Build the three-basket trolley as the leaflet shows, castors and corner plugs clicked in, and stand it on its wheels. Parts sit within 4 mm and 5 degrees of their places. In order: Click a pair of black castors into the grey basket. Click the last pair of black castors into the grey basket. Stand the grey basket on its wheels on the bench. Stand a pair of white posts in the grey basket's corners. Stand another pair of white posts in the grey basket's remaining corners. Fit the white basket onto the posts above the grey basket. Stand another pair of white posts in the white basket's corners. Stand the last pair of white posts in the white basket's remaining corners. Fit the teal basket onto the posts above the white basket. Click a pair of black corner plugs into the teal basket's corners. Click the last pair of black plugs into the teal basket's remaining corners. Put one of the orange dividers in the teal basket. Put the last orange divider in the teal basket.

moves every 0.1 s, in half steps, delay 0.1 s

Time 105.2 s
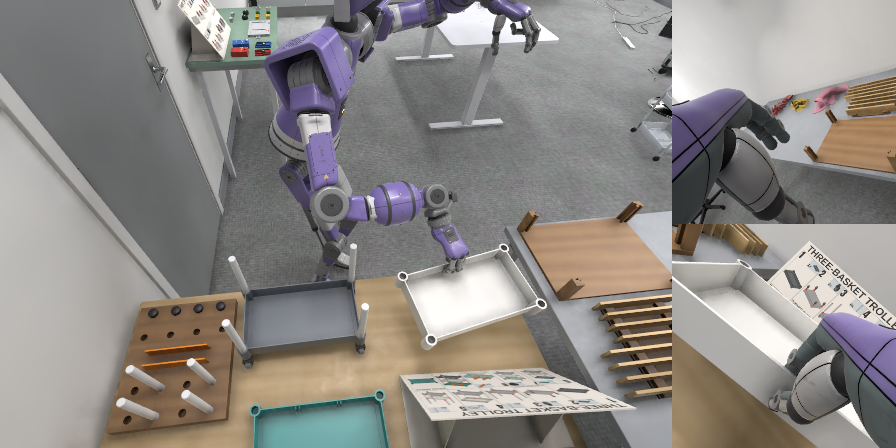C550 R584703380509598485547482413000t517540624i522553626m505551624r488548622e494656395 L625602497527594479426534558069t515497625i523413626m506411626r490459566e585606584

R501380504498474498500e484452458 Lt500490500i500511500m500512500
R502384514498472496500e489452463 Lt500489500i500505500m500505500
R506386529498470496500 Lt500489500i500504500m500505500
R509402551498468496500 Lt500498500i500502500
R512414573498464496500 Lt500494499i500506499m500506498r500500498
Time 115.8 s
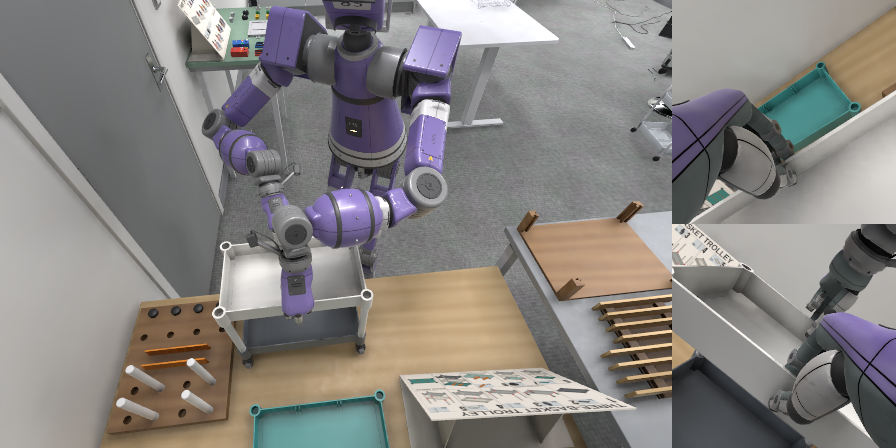C550 R470675377510596473530471409000t516539624i522553626m505551623r487548621e410649469 L476673332496598520488480597000t515458624i523446625m506445625r490459558e544627377

Lr500499498
hold
R500500500 L500502500
R500504500 L498504500r500498499
R500508500 L498508500
R500508500 L500510500
R502510500 L502510500
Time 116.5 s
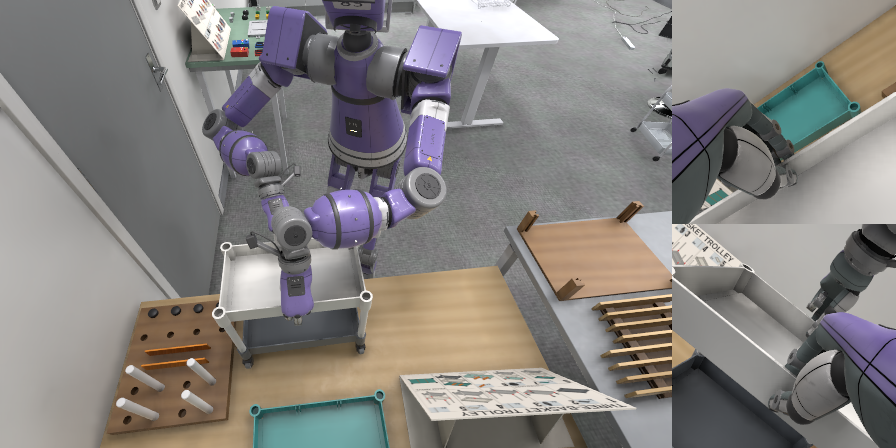C550 R470676377510596473530471409000t516539624i522553626m505551623r487548621e411650469 L475674332496598520488480597000t515458624i523446625m506445625r490457555e544627377

R502510500e500500500 L502510500
R500510500e500498502 L500512500
R498510500 L500512500
R500510500 L498510502
R500512502 L500512502
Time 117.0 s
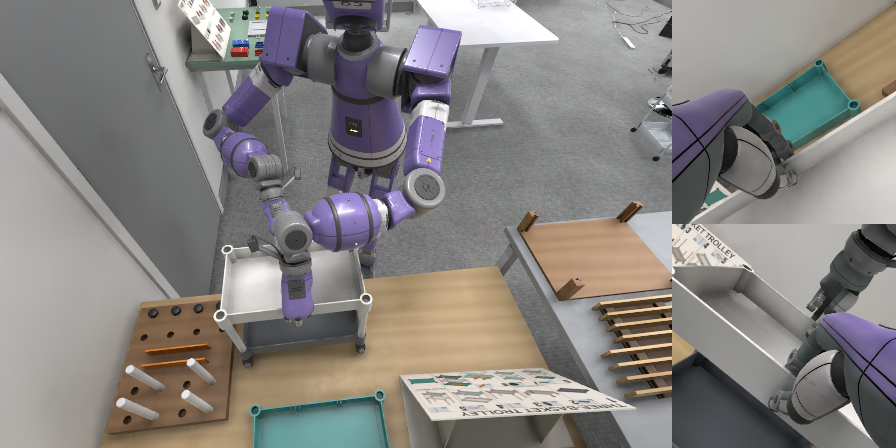C550 R470679376510596473530471409000t516540624i522553626m505551623r487548621e411650470 L476677332496598520488480597000t515458624i523446625m506445625r490456555e544628377

R500510500 L500512500
R500510500 L500512500
R500510500 L500510500
R500510500 L500510502
hold
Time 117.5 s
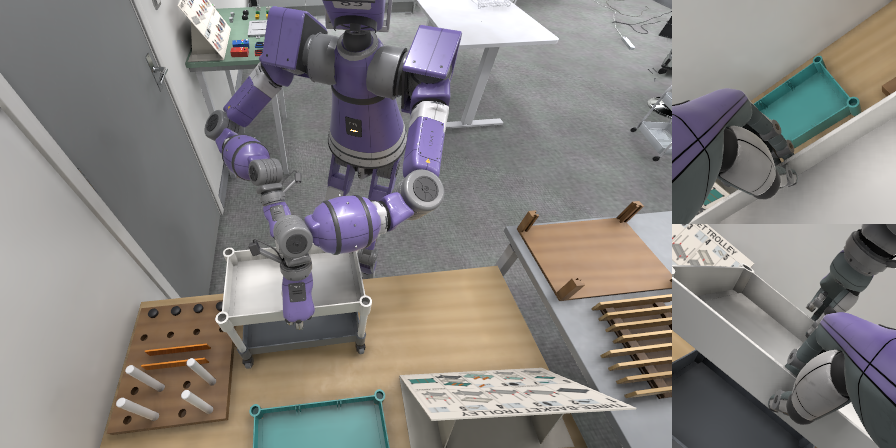C550 R470682376510596473530471409000t516539624i522553626m505551623r487548621e412651471 L476680332496598520488480597000t515458624i523446625m506445625r490456555e544630378

Rt500538479i496470483
L500504500
R500498500 L500500500500500500500
L500500500
hold
L500500500502500500500
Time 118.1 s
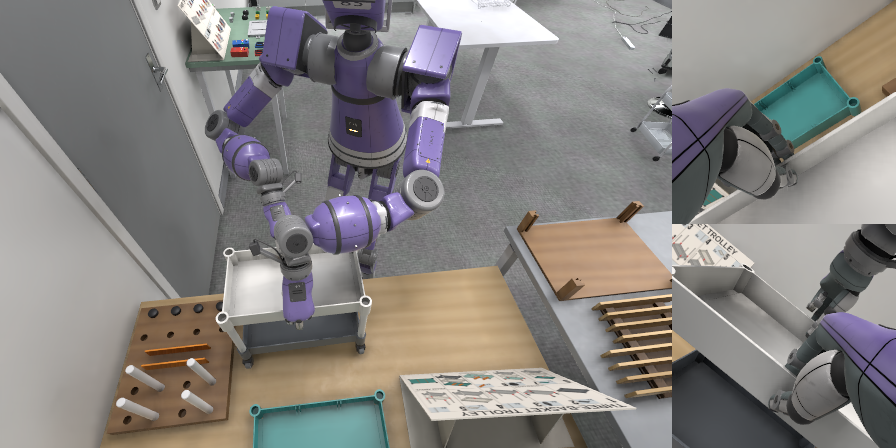C550 R470682377510596473530471409000t516539624i522553626m505551623r487548621e412651471 L476680332496598519488480597000t515458624i523446625m506446625r490456555e544630378

hold
hold
R506498501 L506500501
R516498502 L516500502
R531498502 L531500504
R543500504 L543500506
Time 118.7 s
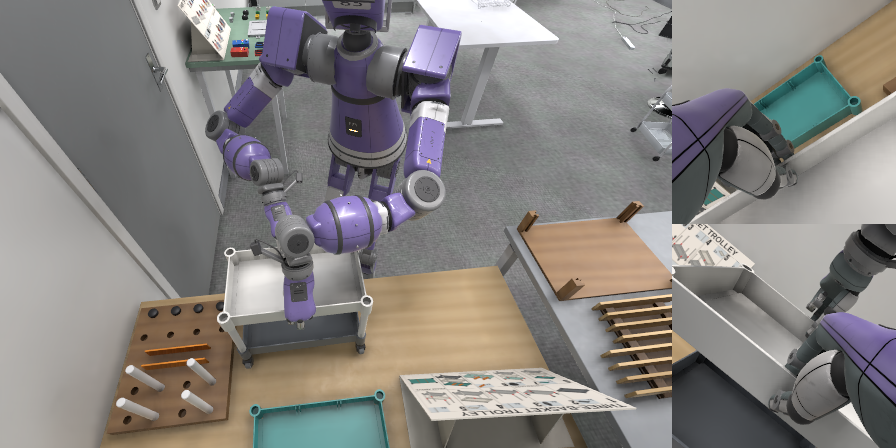C550 R471682377510596473530471409000t516539624i522553626m505551623r487548621e412652470 L477680332496598520488480597000t515458624i523446625m506446625r490456555e545630378

R555500506 L556502508
R566500509 L564502509
R576500509 L574502510
R580500509 L580500509t505462477i496519491
R586500508 L584500510
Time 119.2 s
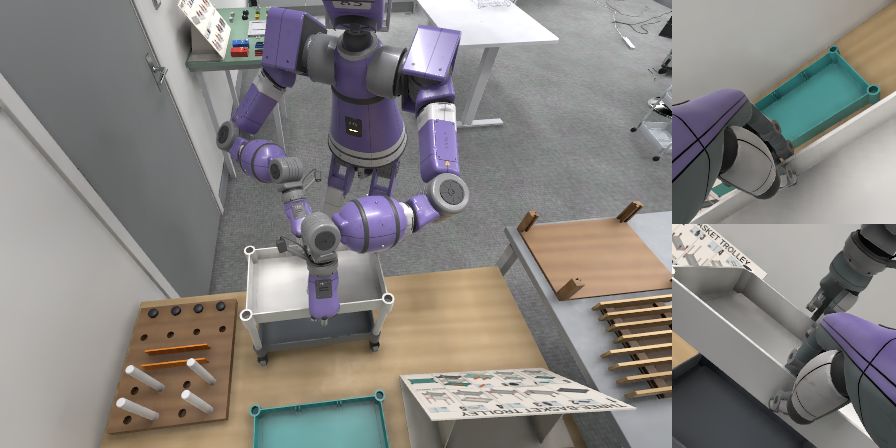C550 R485682378510596473530471409000t516539624i522553626m505551623r487548621e421659466 L491680334496598519488480597000t515458624i523446625m506446625r490456555e560633378

R586500510 L586500510e580492511
R584500510e561526473 L582500510e579488513
R582500510e561522473 L580500509
R578500509e561520477 L576500509
R572500508e560518483 L572500508
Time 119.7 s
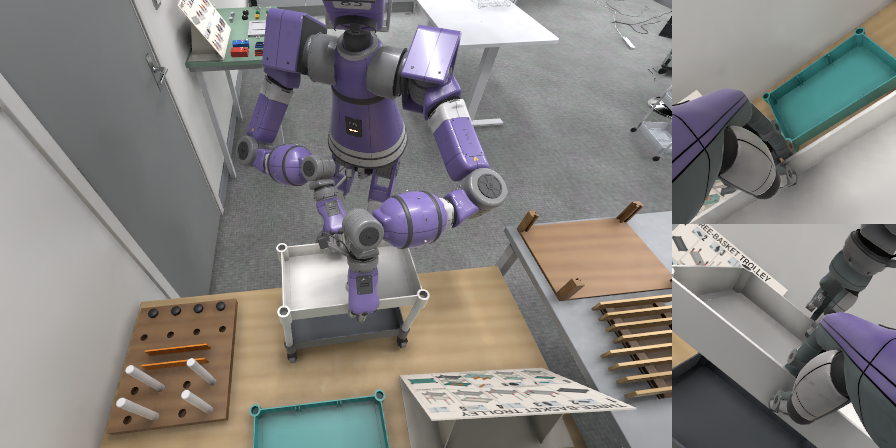C550 R506682381510596473530471409000t516539624i522553626m505551623r487548621e436666459 L512680336496598519488480597000t515458624i523446625m506446625r490456555e581631381

R562500507e551512487 L562500507
R551500507 L550500507
R537500505 L535500505
R522500501 L520500501
R506500499 L504500499
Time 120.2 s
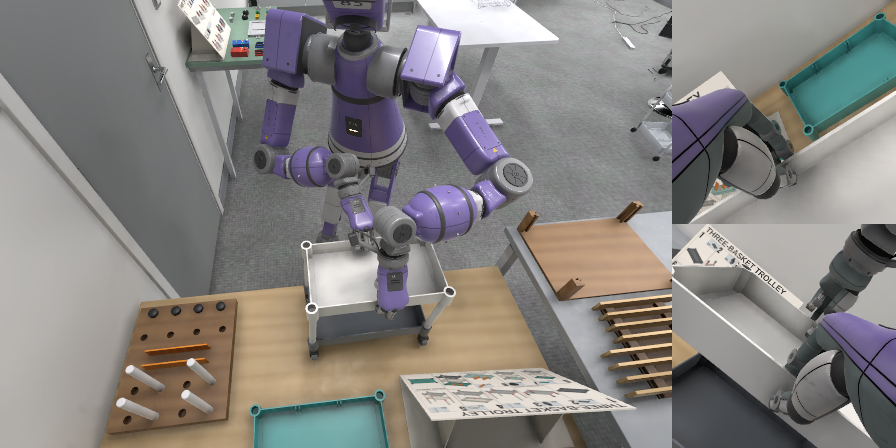C550 R521682383510596473530471409000t516539624i522553626m505551623r487548621e448669456 L527680338496598520488480597000t515458624i523446625m506446625r490456555e594629386

R494500499 L494500499
R488500500 L488500500
R488500498 L488500500
R492500499 L492500499
R496500499
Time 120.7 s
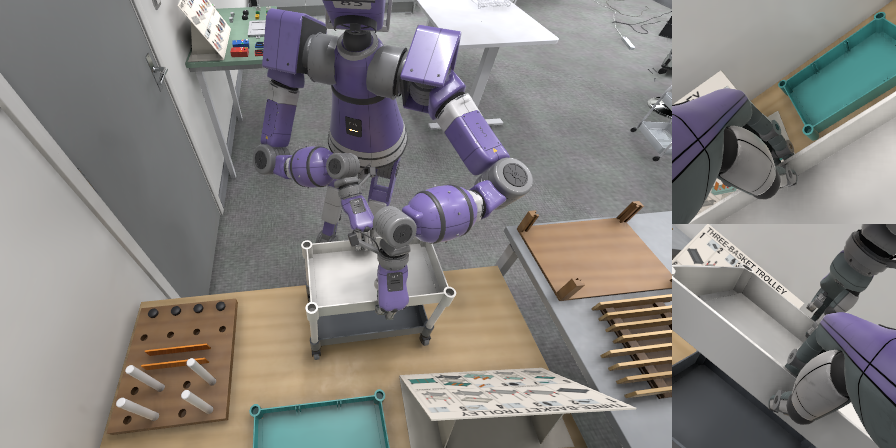C550 R520682382510596473530471409000t516539624i522553626m505551623r487548621e448669456 L526680338496598520488480597000t515458624i523446625m506445625r490456555e593629386

hold
hold
R500500500500500500500t499521492i498484493m500495498r501497499 L500498500t502479491i498510496m499510495
Rt500501500i500499500m500499500r500499500 Lt500501500i500501500m500501500
R500498500t500499500i500501500m500501500r500501500 L500496500i500499500m500499500
R500498500t500499500i500501500m500502500r500502500 L500496500t500501500i500498500m500498500
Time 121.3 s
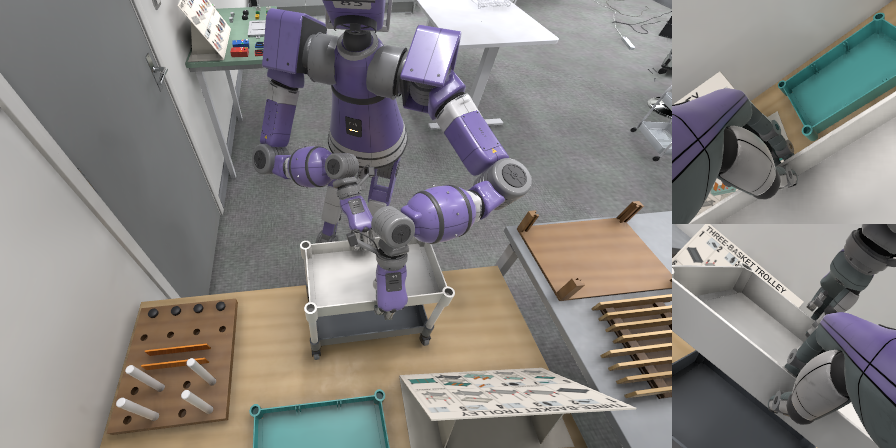C550 R519682382510596474530472409000t516538625i522553626m506551624r487548621e447669456 L525680338496598520488480597000t515459624i523445625m506445625r490456555e593629386

R500498500t500499499i500502499m500503499r500503500 L500496500t500501499i500498499m500498499
R500490500t500499499m500503499r500503500 L500494500t500502500i500498500m500498500
R500458500t499492499i500514500m500510501r500512500 L500482500t500510500i500492500m500492500r500502504
R495424497t499487500i499515499m499516502r500517501 L500470500t500514501i500488501m500488501r500503506
R475412483502498502500t499489500i499512499m499513502r500513500 L500462500i500490500r500502507
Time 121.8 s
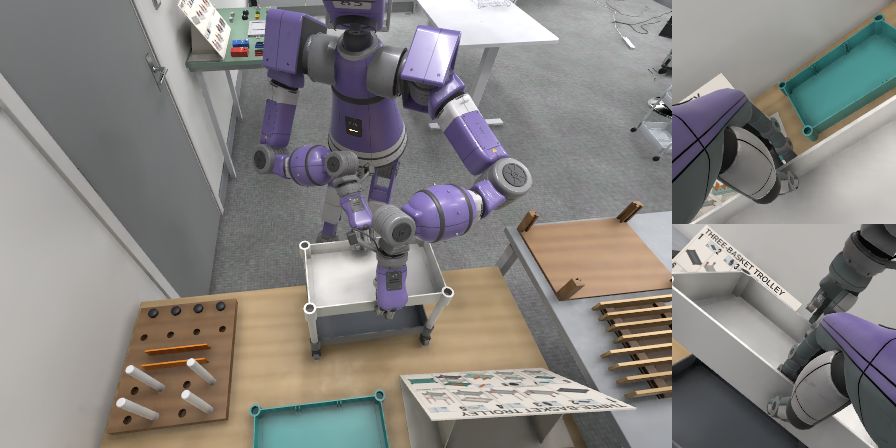C550 R519678382511596473530471409008t516534624i522558626m506556623r487553621e448668455 L525678338496598520488480597007t515464624i523441625m506441625r490457556e593628385

R453418468507498503500t500494500r500510500e476458445 L498456500r500501506
R433434457509496505500t500499500i500501500 L496456501500502498500r500500505
R422444451509496505500 L494456501500504498500
R418446447511494505500 L490456501500506500500
R420448449511494505500 L488456504498508500500
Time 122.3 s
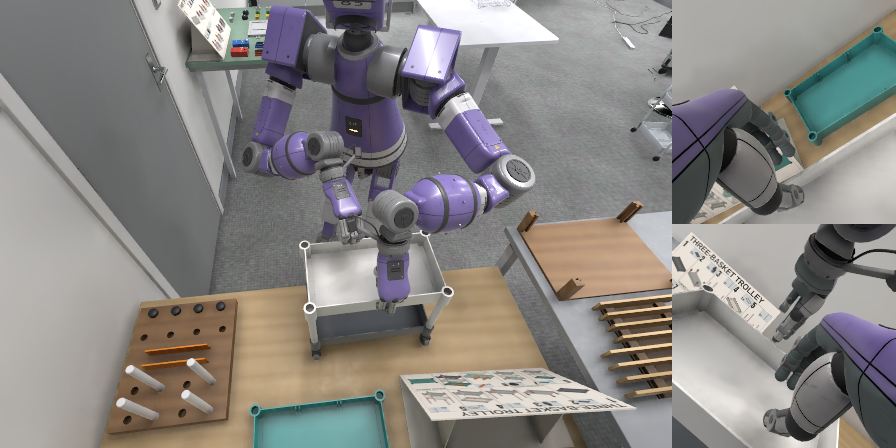C550 R507659374508597478533477409030t515524624i521570625m505569625r487569621e441658443 L525667338497598520489480597029t515476625i523431625m506431626r490459565e592625384

R420448449509496505500 L486456504498508500500
R424450450509496505500 L486460504498506500500
R449466467 L490474501
L498490500500502500500
R500500500
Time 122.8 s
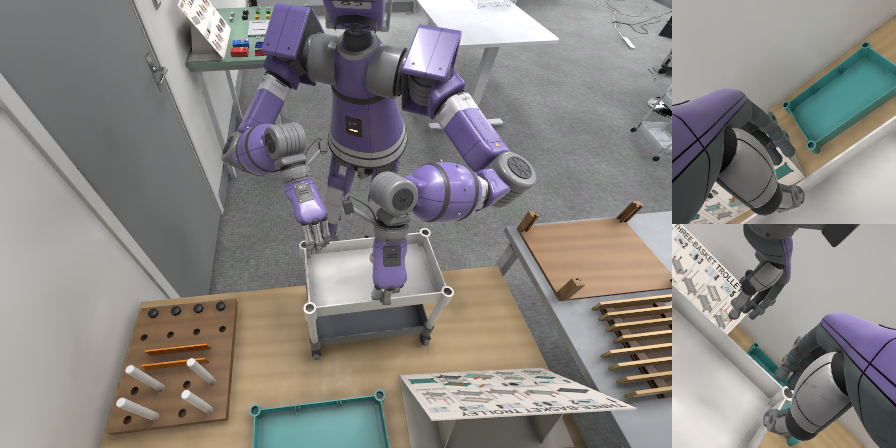C550 R488647363506599486538485409030t515524624i521570625m505569625r487570621e433646435 L522658339498598518495482598030t515476625i523431625m506431626r490459566e590622382

hold
hold
hold
R500502500
L498502498
hold
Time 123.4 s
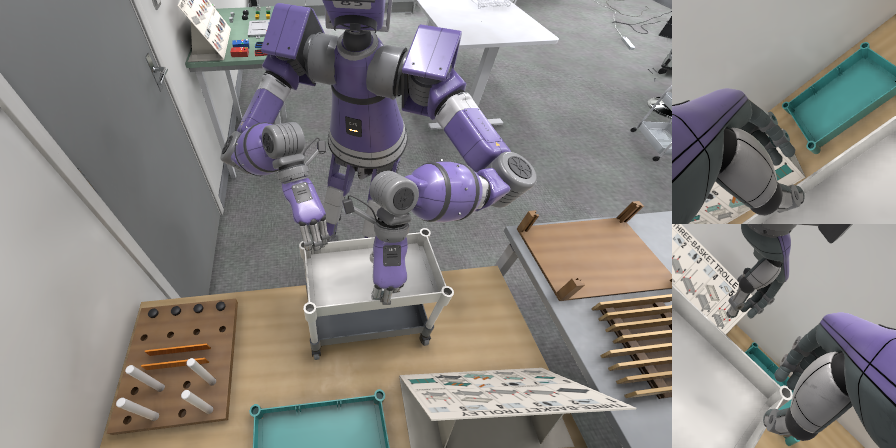C550 R488647363506599486538485409030t515524624i521570625m505569625r487570621e433646435 L522657339498598519495481598030t515476625i523431625m506431626r490459566e590622382

hold
hold
hold
B503497500
B508493500
B514488500
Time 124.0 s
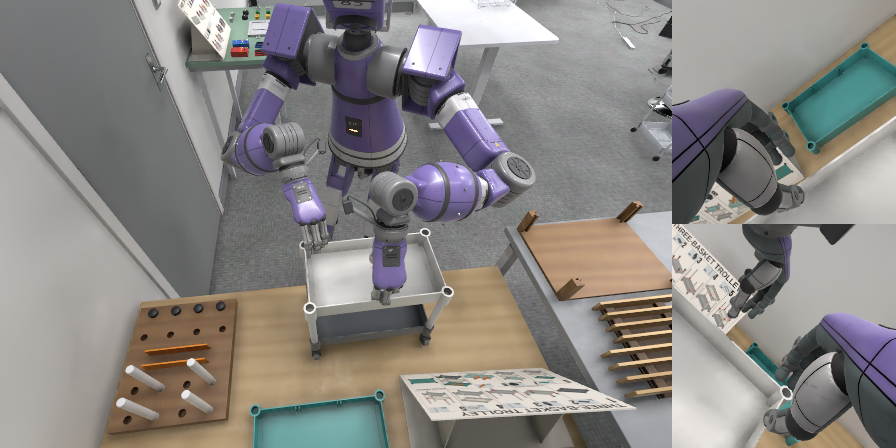C550 R488647363505599486538485409030t515524624i521570625m505569625r487570621e433646435 L521657338498598518495481598030t515476625i523431625m506431626r490459566e590622381

B520483500
R498502498 B526477500
B530472500
B534469500
L498500500 B537467501
